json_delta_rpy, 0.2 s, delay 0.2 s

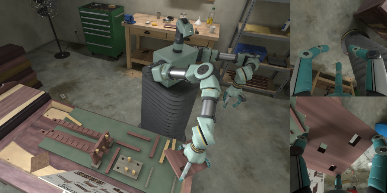R 537 -410 228, 0 0 -100, 96 -26 0, 142, tips 0 -83 145, 75 43 143, -76 43 142. L 435 122 230, 0 0 -100, 0 -100 0, 60, tips 0 38 147, 33 -19 147, -33 -19 147. Base. Camera 659 -813 969, -56 49 -67, 64 77 3

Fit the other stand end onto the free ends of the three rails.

{"right": {"position": {"x": 0.0, "y": -0.6, "z": -0.3}, "grip": 0.99}, "left": {"position": {"x": 0.0, "y": -0.7, "z": 0.1}}, "base": {"forward": -45.9, "left": -35.5, "turn_left": -4.0}}
